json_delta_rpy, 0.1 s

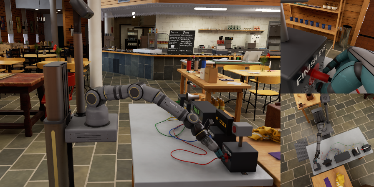R 667 -360 47, 61 -1 -79, -1 -100 1, 12, tips 11 23 103, 13 57 105, 5 38 54. Base. Camera 208 -1354 588, 7 97 -23, 100 -7 2

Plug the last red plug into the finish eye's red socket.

{"arm": {"position": {"x": -0.9, "y": 0.1, "z": 1.9}, "grip": 0.22, "index": {"index_x": 1.0, "index_y": -1.0, "index_z": -0.3}, "middle": {"middle_x": 0.0, "middle_y": 0.9, "middle_z": 2.0}}}
